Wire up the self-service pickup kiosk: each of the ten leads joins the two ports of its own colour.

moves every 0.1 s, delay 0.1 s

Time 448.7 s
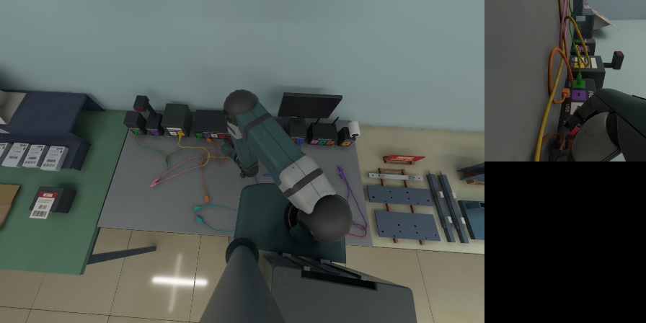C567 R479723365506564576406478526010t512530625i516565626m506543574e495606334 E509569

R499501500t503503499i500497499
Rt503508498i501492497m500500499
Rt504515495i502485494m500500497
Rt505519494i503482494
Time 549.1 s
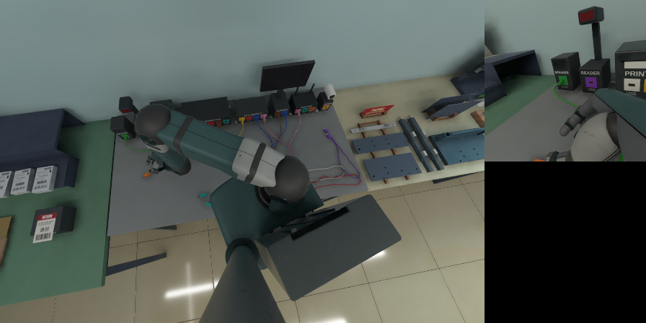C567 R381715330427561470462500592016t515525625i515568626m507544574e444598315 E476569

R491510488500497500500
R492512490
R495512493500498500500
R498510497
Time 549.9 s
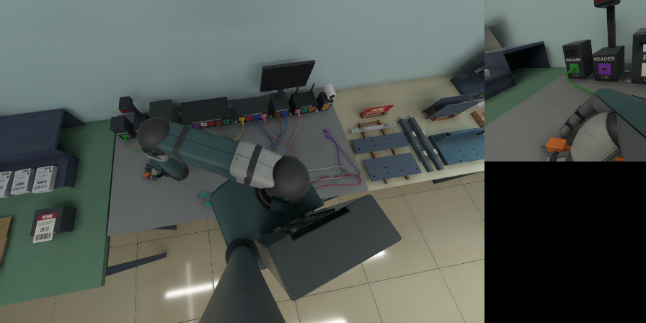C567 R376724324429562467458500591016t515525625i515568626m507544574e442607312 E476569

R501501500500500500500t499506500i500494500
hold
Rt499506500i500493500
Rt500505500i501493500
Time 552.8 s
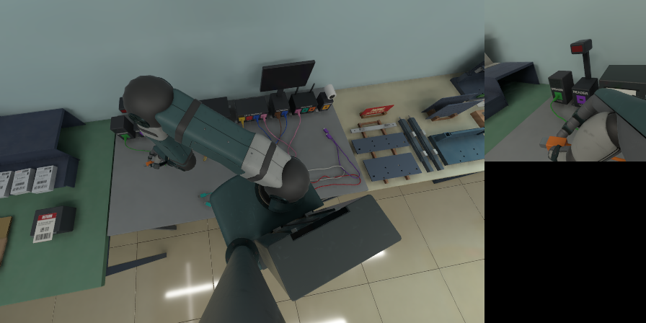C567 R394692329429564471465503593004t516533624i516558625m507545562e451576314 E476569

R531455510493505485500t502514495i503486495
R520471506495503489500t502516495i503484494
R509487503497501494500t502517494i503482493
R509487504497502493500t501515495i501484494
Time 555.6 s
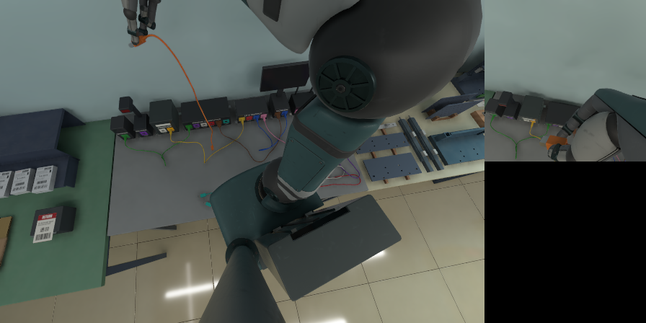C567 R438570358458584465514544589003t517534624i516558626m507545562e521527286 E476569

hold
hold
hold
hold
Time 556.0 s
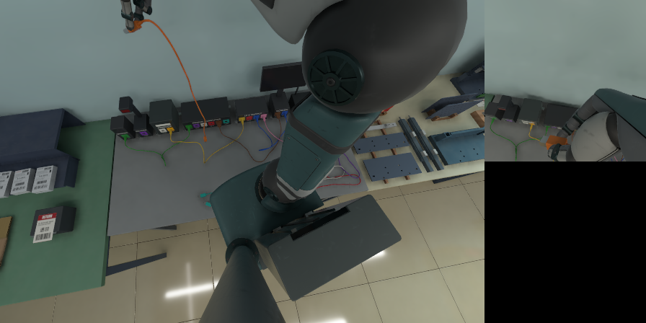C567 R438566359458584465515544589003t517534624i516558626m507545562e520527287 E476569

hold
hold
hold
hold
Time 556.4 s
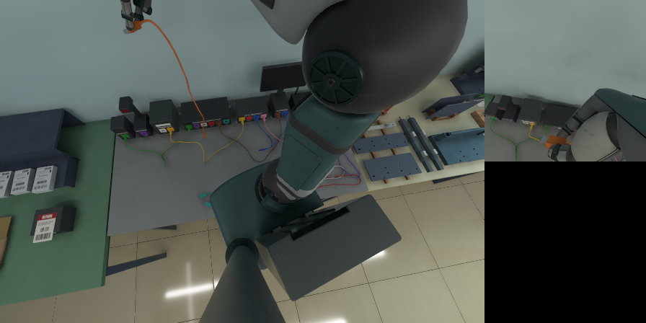C567 R438566359458584465515544589003t517534624i516558626m507545562e520527287 E476569

hold
hold
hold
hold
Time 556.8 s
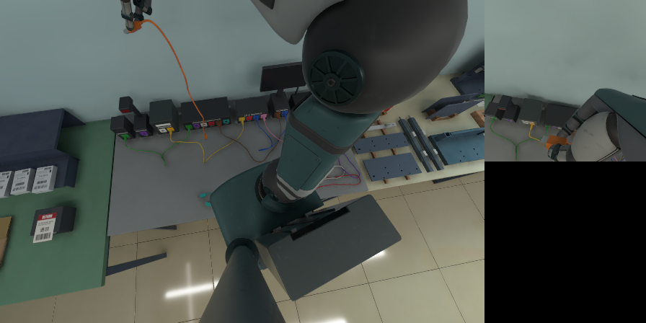C567 R438566359458584465515544589003t517534624i516558626m507545562e520527287 E476569

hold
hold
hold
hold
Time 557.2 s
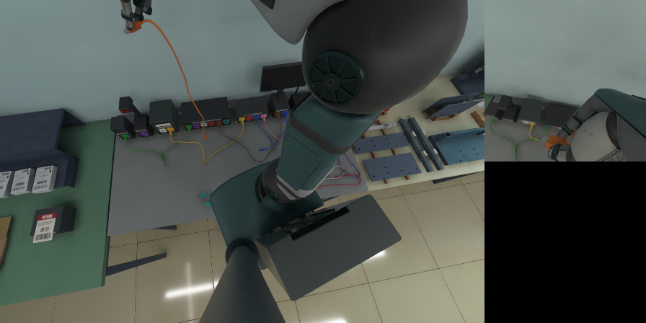C567 R438566359458584465515544589002t517534624i516558626m507545562e520527287 E476569

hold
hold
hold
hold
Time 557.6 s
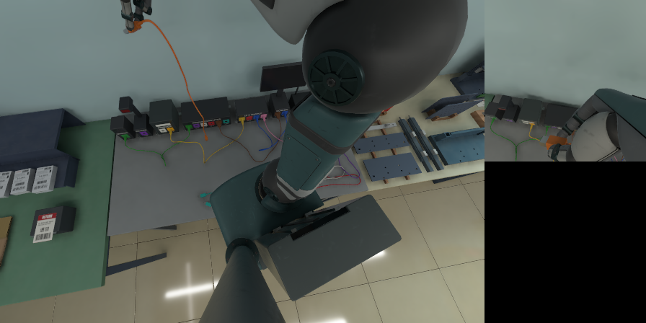C567 R438566359458584465515544589002t517534624i516558626m507545562e520527287 E476569

Rt501518493
hold
hold
hold
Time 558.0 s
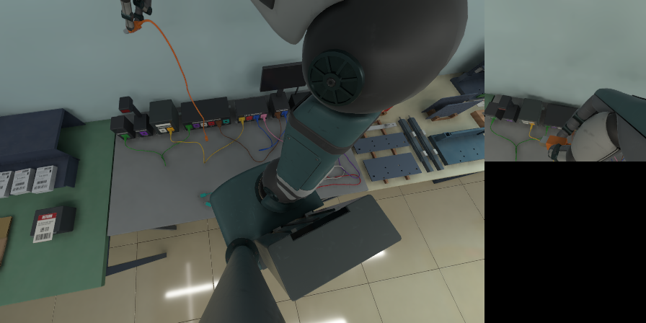C567 R438566359458584465515544589003t516534624i516558626m507545562e520527287 E476569

hold
hold
hold
hold
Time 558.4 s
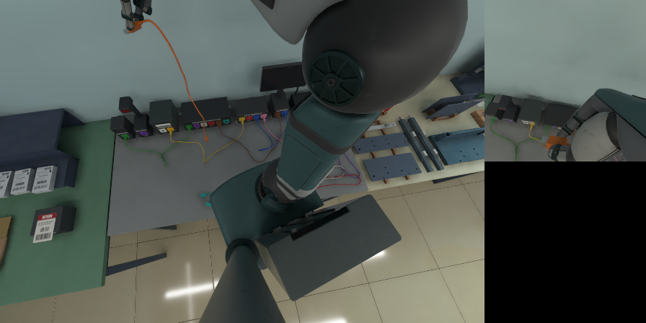C567 R438566359458584465515544589003t516534624i516558626m507545562e520527287 E476569

hold
hold
hold
hold
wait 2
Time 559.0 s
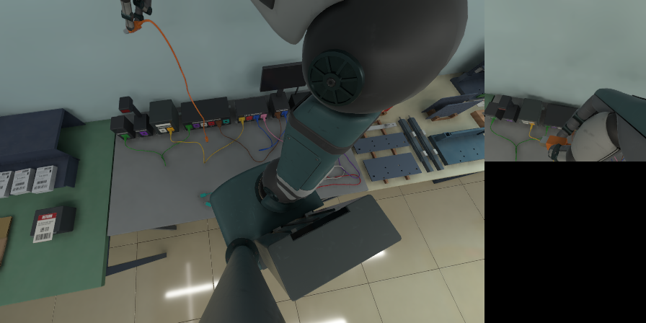C567 R438566359458584465515544589003t516534624i516558626m507545562e520527287 E476569

hold
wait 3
R503500501499501499500
R516500506498504498500
R530499513497508497500
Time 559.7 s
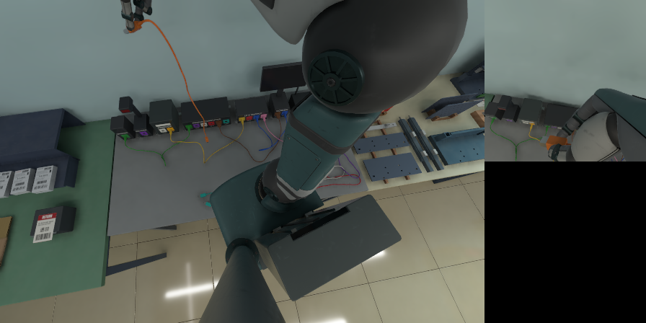C567 R438566359458584465515544588003t516534624i516558626m507545562e520527287 E476569

R544499519495511496500
R552500521494513495500
R556501522493515495500t501518494i504479491
R558500521493516495500
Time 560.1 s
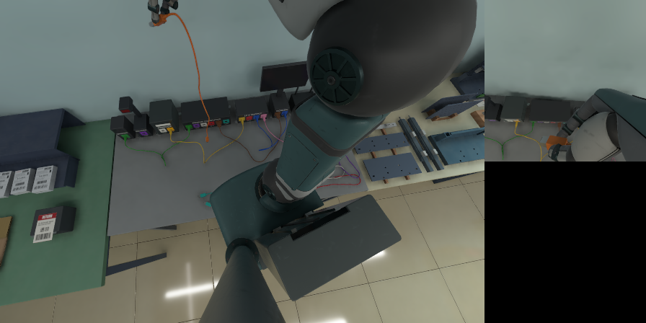C567 R454566365457584466530548582003t516534624i516558626m507545562e521527286 E476569

R560500518492516495500
R561500515492516496500
R559500511492515496500
R553500507493514497500t504519493
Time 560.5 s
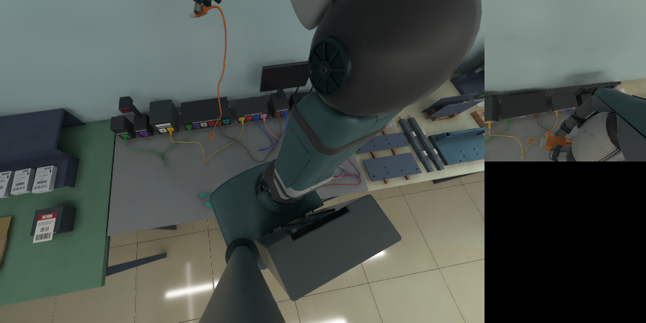C567 R476566372455583467550554567003t514534624i519558626m507545562e522527287 E476569

R534500504495509498500
R518501502497504499500
R521505501497505499500t505516495i499483493
R534512501496510499500t505510497i498489496
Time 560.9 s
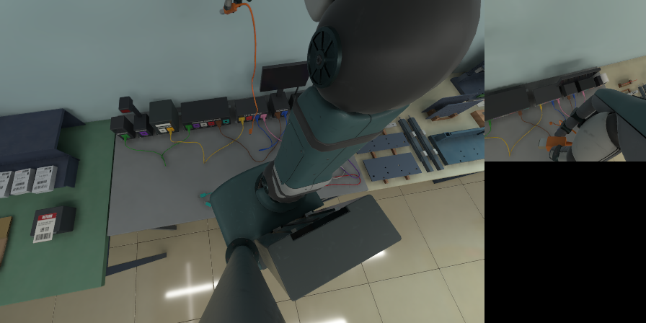C567 R491566374452582468560557556002t514534624i519558626m507545562e521527287 E476569

R541526500496512499500t505508498i500491497
R536540500497510499500t503511497i502489496
R523550500499507500500t501513496i502487495
R512550500t500515495i502485494
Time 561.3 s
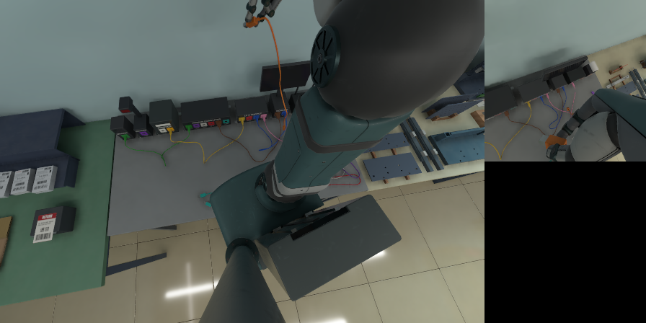C567 R505576374449580470568559544004t518533624i516558626m507545562e522527286 E476569

R505533499501501500500t501517494i503484494
R503516500t501519494i503482493
R502518500502501500500t501519493i504481492
R502532500502501500500t500513496i502486495
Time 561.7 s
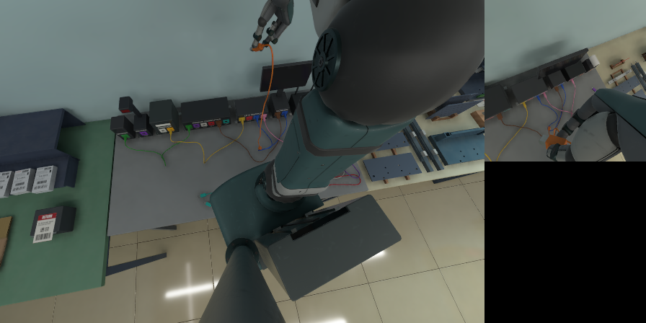C567 R508590374448581472569559542003t518533624i516558625m507545562e522527284 E476569

R506546501504502500500t499508498i500491497
R511553502506503500500t500510497i499488496
R518554503508506500500t501513496i502487495
R523552504509507500500t501515495i502485494
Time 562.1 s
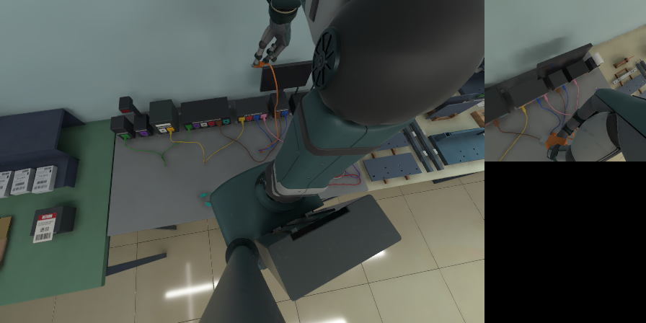C567 R510604375447582476570558543004t517533625i516558626m507545562e522527285 E476569

R527545505509508500500t501517494i503483493
R527536505508508500500t501519494i503482493
R518520503505505500500t501519493i503481492
R511510501503503500500
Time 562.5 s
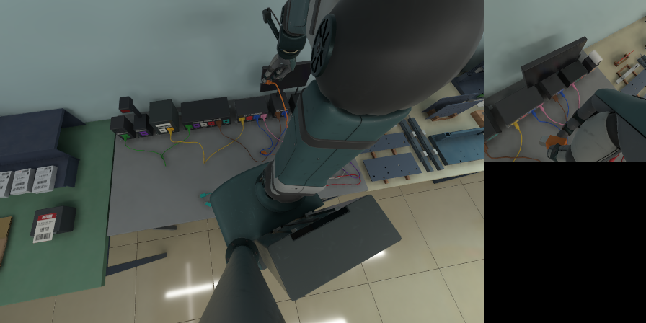C567 R519626377445584493575552541003t517533624i516558625m507545562e522527287 E476569

R517516502505505499500t501516495i503483494
R530530505509508499500t500510497i502489496
R539539507511510498500t500509498i502490497
R541542508512511497500t500511497i502488496
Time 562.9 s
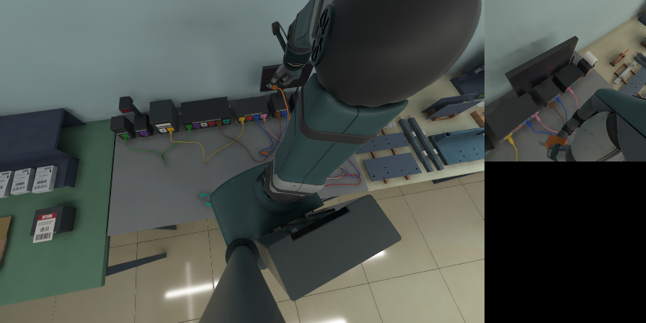C567 R527634379446584503578548540003t517534624i516558626m507545562e523527290 E476569

R542542508512511497500t500514496i502486495
R542543507512510496500t501516495i503484494
R543542507511510496500t501518494i503482493
R540539507510509496500t501519493i503480492
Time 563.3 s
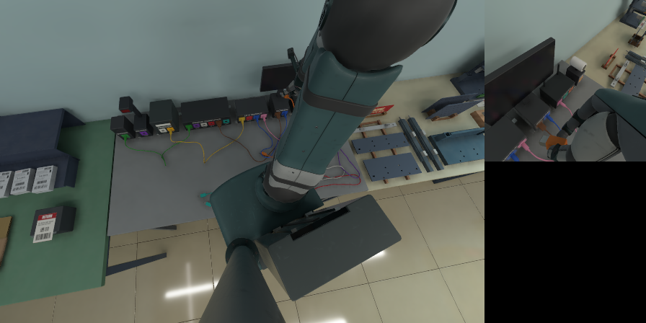C567 R542651383451584524585539535003t517534625i516558626m507545562e528529304 E476569

R526525504507506497500
R514512501504503498500
R515513501504503498500t501516494i503483493
R523523504506505497500t500510497i502489496
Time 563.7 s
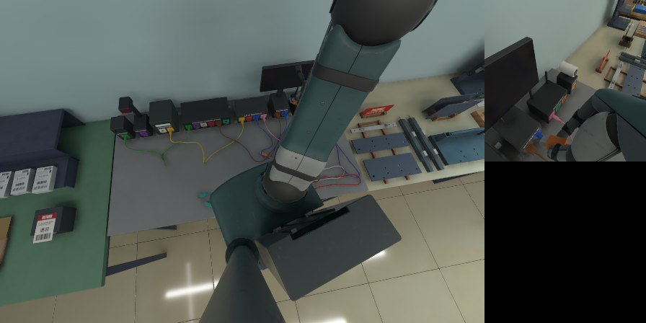C567 R553662386457582537589533531003t517534624i516558626m507545562e534533315 E476569

R533535507509507496500t500508498i502490497
R538541508510508495500t500509497
R540543507511508494500t500512496i502488496
R540543508511507493500t500514496i502486495
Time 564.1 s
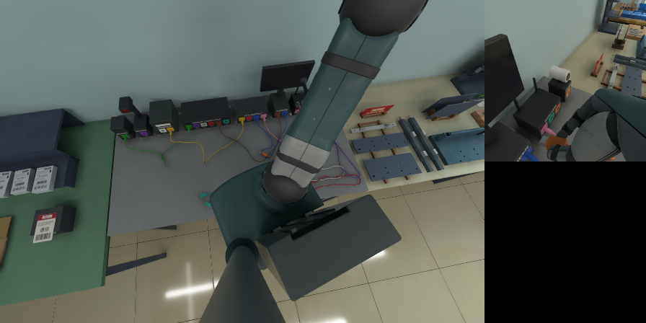C567 R564675389465580549593525526004t517533625i516558626m507545562e545543329 E476569

R541544508511507493500t501516495i503484494
R539542508510507494500t501517494i503482493
R528530505507505496500t501519493i503480491
R516516502504503497500
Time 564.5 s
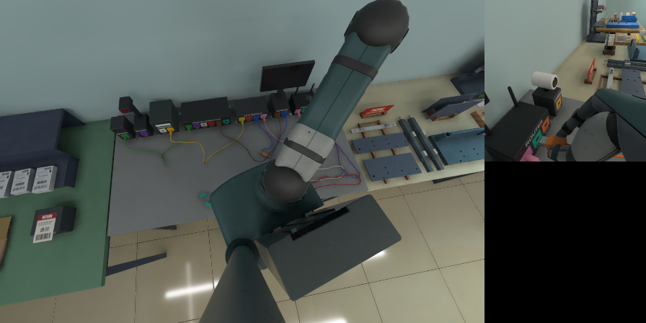C567 R580692393477574563597514520003t517534624i517558626m507545562e560563344 E476569

R513513502503502497500t501516495i503483494
R517519504504503497500t501510497i502489496
R526530509506503495500t500508497i501491497
R530537513508503494500
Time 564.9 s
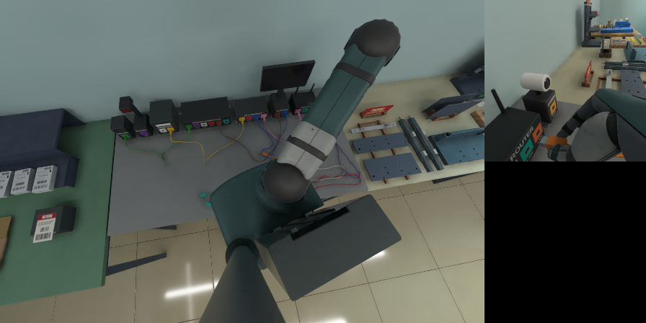C567 R587699395482572567598509517003t516533624i516558626m507545562e566573348 E476569

R523535517506502495500t501510497i502490497
R514528518504500497500t501512497i502488496
R505519518t501514496i502486495
R501512515501498500500t501516495i502484494
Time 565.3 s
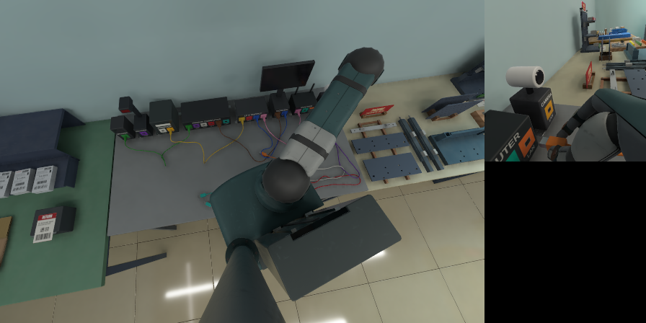C567 R596713402488567574599501515004t516533624i516558626m507545562e571592352 E476569

R499505509500499500500t501514496i502486495
R500501503t501509498i502491497
hold
hold
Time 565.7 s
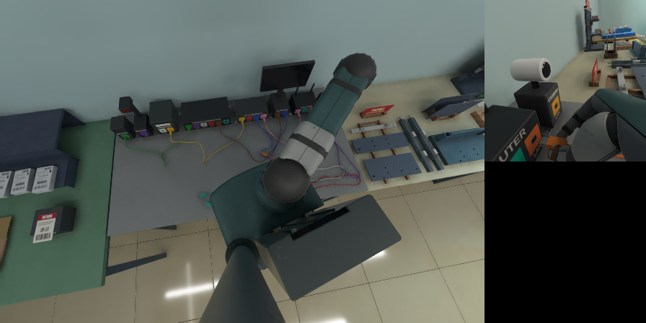C567 R597716406487566574599501517004t516533624i516558626m507545562e571595353 E476569

R500500501t501511496i501489496m500500501
R500500502501500499500t501515495i502485494
R500500503t501516495
R500501503501499499500
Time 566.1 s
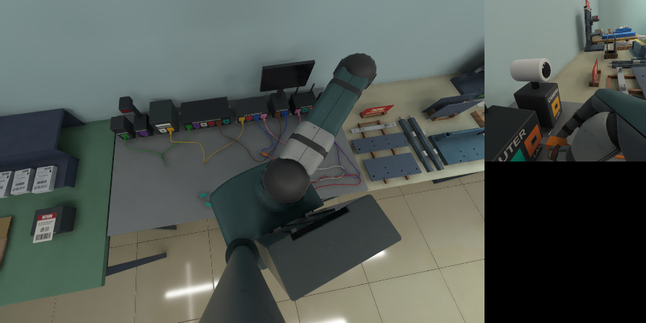C567 R597716406487566574599500517003t516533624i516558625m507545563e571596353 E476569

R500501503
R500500503501499499500
R500500503
R500500502
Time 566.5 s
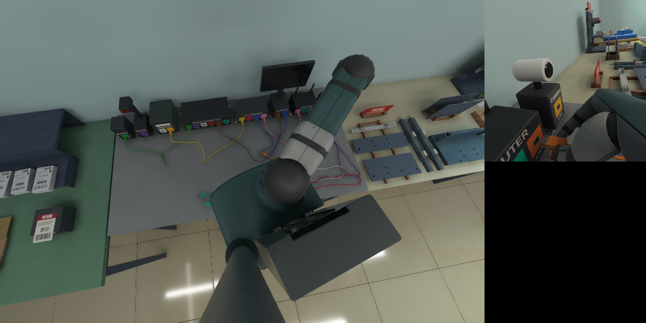C567 R597716407487565575598499518003t516533624i516558625m507545563e570597354 E476569

R500500502
R500499503
R499499504
R499500504500499499500
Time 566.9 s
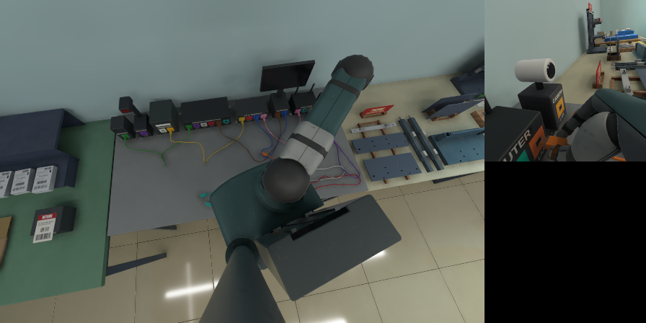C567 R597716408487565575598498518003t516533624i516558625m507545563e570597354 E476569

R499500502
R499499501
R500499501
R501501501
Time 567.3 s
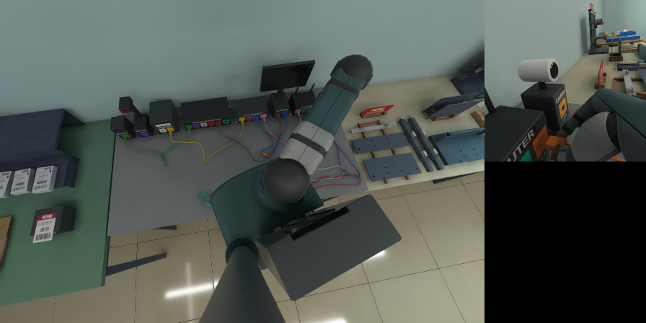C567 R596716409487565575598498519003t516533624i516558625m507545563e570597354 E476569

R501501501
R500500502
R499500503
R499500503
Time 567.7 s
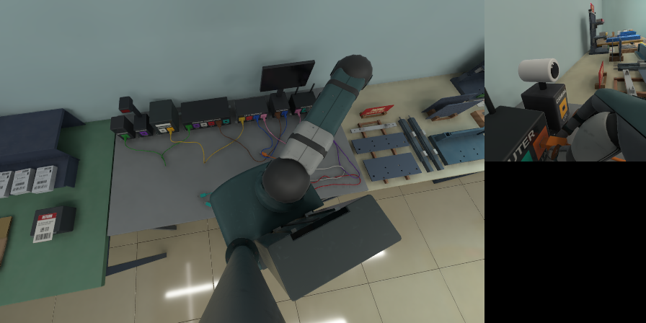C567 R596716410487565575598498519003t516533624i516558625m507545563e570597354 E476569

R499500502500500500500
hold
Rt503517494i503483493
Rt503520493i504480492
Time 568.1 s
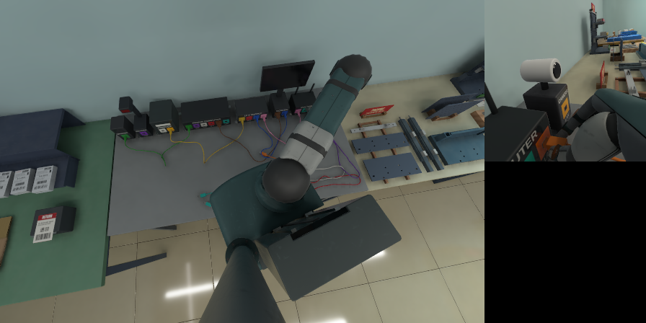C567 R596716411487565575598498520003t516534624i516558625m507545563e569597355 E476569

Rt502515495i502485495m500500499
R500500501t502518494i501481493
R499500502t502521492i500477490
R499501502500500500500t503515495i503485494
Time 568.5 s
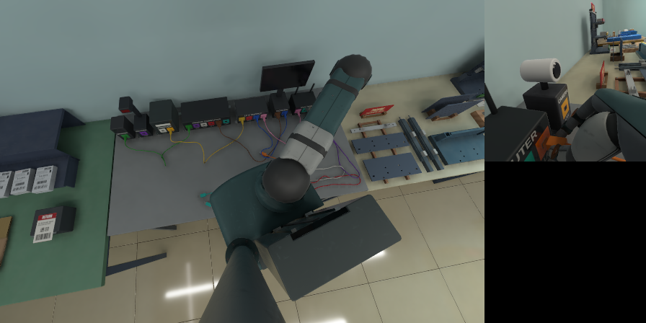C567 R596716411487565575598498520003t516534624i516558626m507545562e569597355 E476569

R499501503t503516494i502483493
R499500505500499500500t503519493i501479491
R498500506t504523491i503476489m500500501
R499500507t504526489i501473486
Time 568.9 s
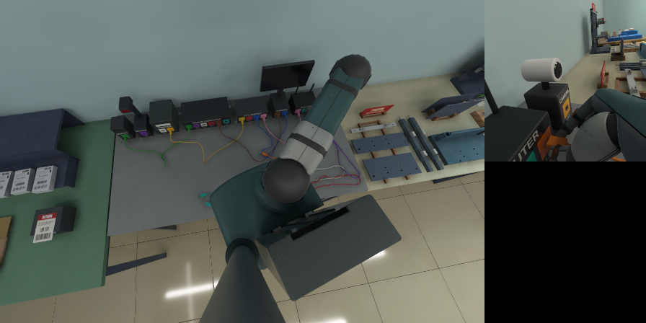C567 R596716411486565575598498520003t516534624i517558626m507545562e569598355 E476569

R499501507500499500500t504528487i497474486
R499505505t505531486i503473485
R498507505
hold
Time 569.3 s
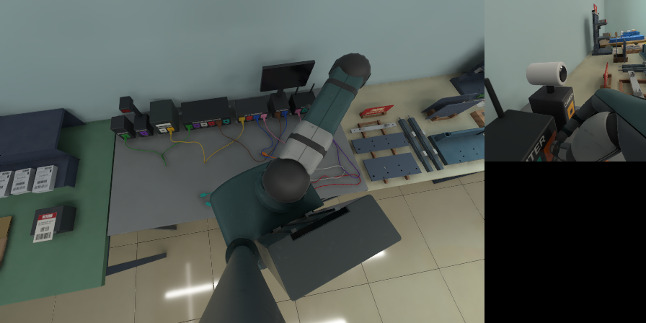C567 R596714414486564575598497521000t517539623i517553624m507545563e568597356 E476569

hold
hold
R500507501
R500507498t502525488i505474485
Rt500518493i503483491m500500502
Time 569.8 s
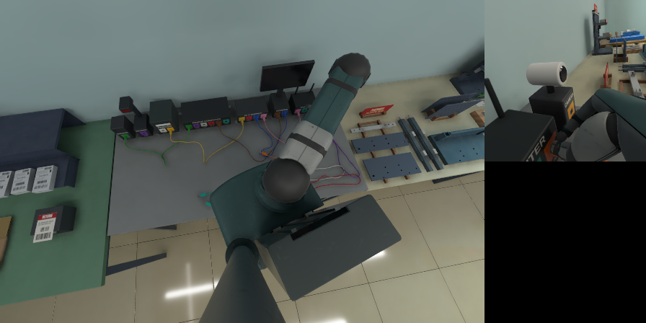C567 R596714414486564575598497521000t517539623i517553624m507545563e568597356 E476569

R499507500t499501499i500499498m499500504
Rt497490501i498511501m499497509
R499506500t497488502i498513502m500499509
R500504497t496486502i497514502m500500506
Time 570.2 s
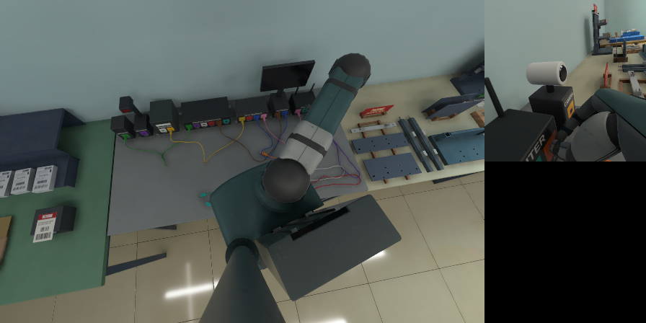C567 R596714414486564575598497521000t518539622i517554623m506544568e569597356 E476569

R501501495500501500500t495488502i497511501m500500502
R502494492500501500500t499497500i499503500m500500501
R501492490500501500500t500501500i500498500
R502489487500502500500t501503500
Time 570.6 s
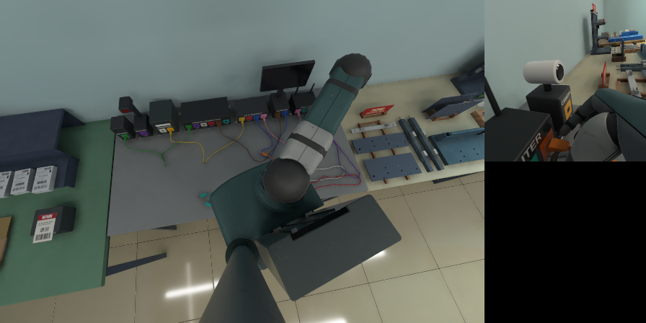C567 R596715411486565575598498520016t514525624i515569625m506543574e569596355 E476569

R503487485500502500500
R503486484500502500500
R502488485500502500500
R502489487500502500500
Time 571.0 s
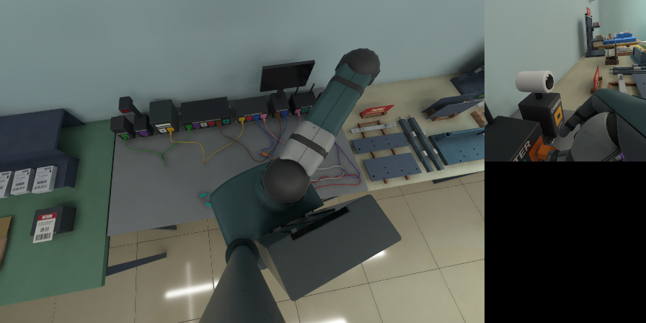C567 R597710405489565575599498517012t515528624i515566625m506543574e570591352 E476569

R502491489500502500500
R501495493
R500498498
hold
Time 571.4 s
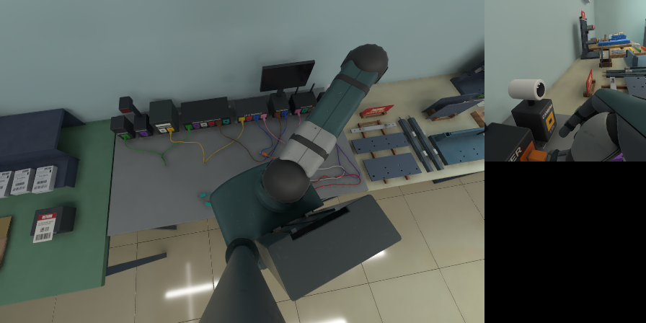C567 R598706401490565576599498515012t515528624i515566625m506543574e571587350 E476569

hold
R500504501499500500500t500499500
R499508501498500501500
R499510502498499501500
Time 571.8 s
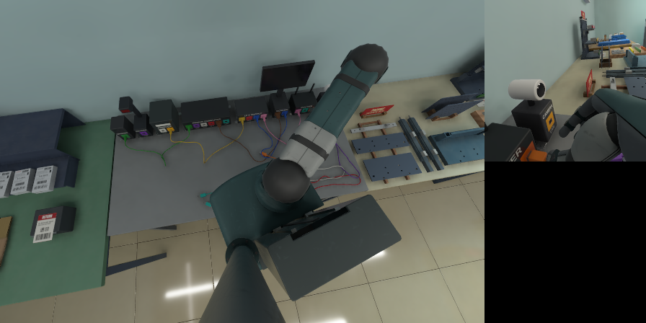C567 R598706401490565575599498515012t515528624i515566625m506543574e571587350 E476569

R499511503498499501500
R498513505498499501500
R498514507498499501500
R498512508499499500500
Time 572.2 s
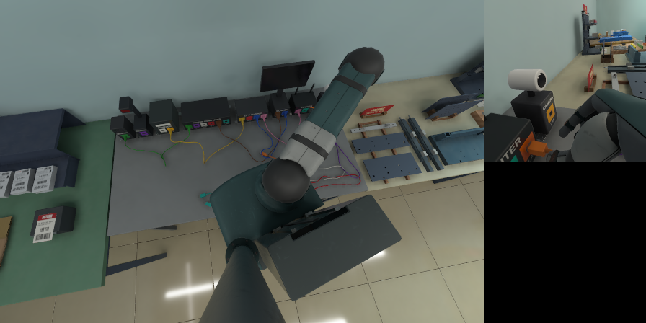C567 R597711402488567573599500516012t515527624i515566625m506543574e571590352 E476569

R499510508499499500500
R499507507500499500500
R499506506500499500500
R499503504
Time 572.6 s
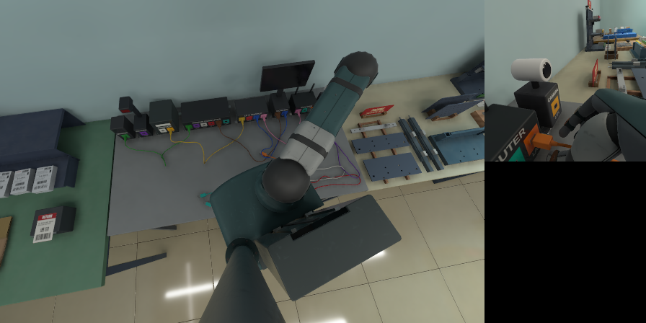C567 R596715405487568572598500518012t515527624i515566625m506543574e570594353 E476569

hold
hold
Rt500505500i500495500
hold
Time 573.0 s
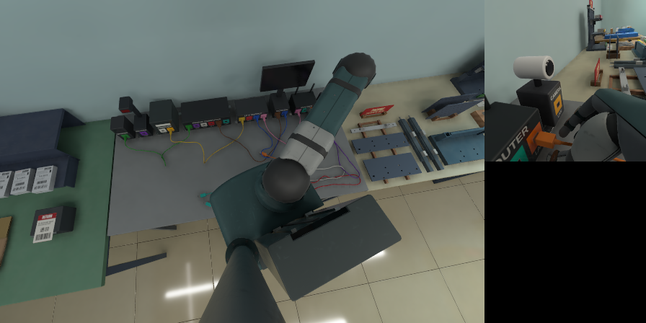C567 R596716407486568572598500518012t515527624i515566625m506543574e570595354 E476569

Rt500505500i501495500
Rt500505500i501495500
Rt500505500i501495500
Rt500505500i500495500
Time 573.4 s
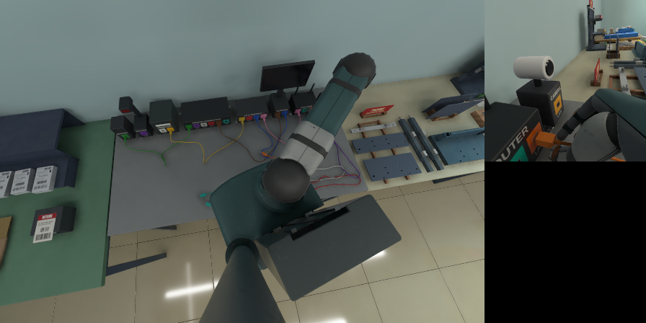C567 R596716407486568572598500518004t515533625i516560626m506543574e570595353 E476569

Rt500505500i500494500
Rt500505500i501494500
Rt500501499i501497499
Rt501511497i502488496m500500499
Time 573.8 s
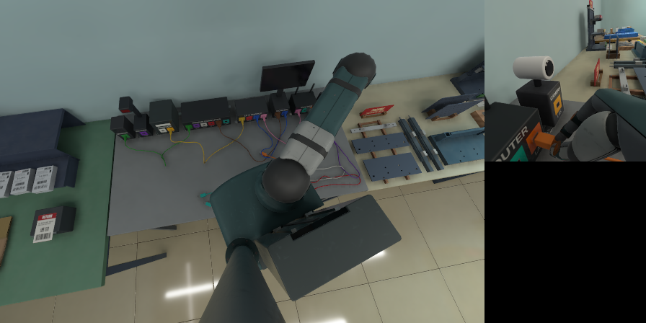C567 R596716407486568572598500518000t515538625i516555627m506543574e570595354 E476569

Rt501519493i503480492m500500497
Rt502525491i504477490
Rt502524492i502482492m500500497
Rt502524491i502480491m500500497
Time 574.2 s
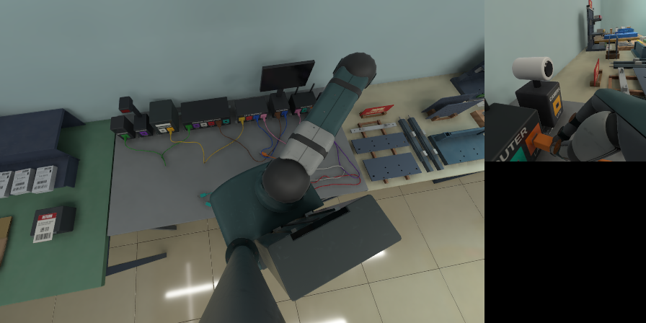C567 R596716407486568572598500518000t516541624i518549625m506543571e570595354 E476569

Rt501523491i503479490m500500497
Ri504478490m500500497
R499503501t502523491m500500497
R499503502m500500497
